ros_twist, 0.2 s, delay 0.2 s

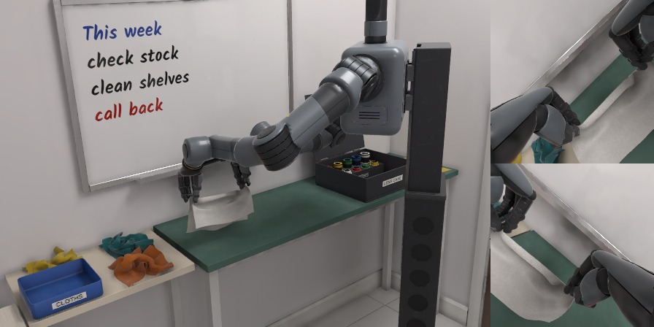R 478 34 156, 1 0 -100, 86 -52 1, 0, tips 13 49 119, 23 42 122, 6 55 129, -13 48 121. L 590 179 157, 1 -1 -100, -71 70 -2, 0, tips 16 -38 123, 24 -50 125, 6 -51 124, -13 -48 121. Base. Camera -103 1509 740, 34 -89 -30, -94 -34 -5

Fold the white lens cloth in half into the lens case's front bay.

right_twist: {linear: {x: 0.000, y: 0.000, z: 0.000}, angular: {x: 0.00, y: 0.00, z: 0.00}}
right_gripper: {position: 0.000}
right_thumb: {thumb_x: 0.000, thumb_y: 0.000, thumb_z: 0.000}
right_index: {index_x: 0.000, index_y: 0.000, index_z: 0.000}
right_middle: {middle_x: 0.000, middle_y: 0.000, middle_z: 0.000}
right_ring: {ring_x: 0.000, ring_y: 0.000, ring_z: 0.000}
left_twist: {linear: {x: 0.000, y: 0.000, z: 0.000}, angular: {x: 0.00, y: 0.00, z: 0.00}}
left_gripper: {position: 0.001}
left_thumb: {thumb_x: 0.000, thumb_y: 0.000, thumb_z: 0.000}
left_index: {index_x: 0.000, index_y: 0.000, index_z: 0.000}
left_middle: {middle_x: 0.000, middle_y: 0.000, middle_z: 0.000}
left_ring: {ring_x: 0.000, ring_y: 0.000, ring_z: 0.000}
cmd_vel: {linear: {x: 0.000, y: 0.000}, angular: {z: 0.00}}
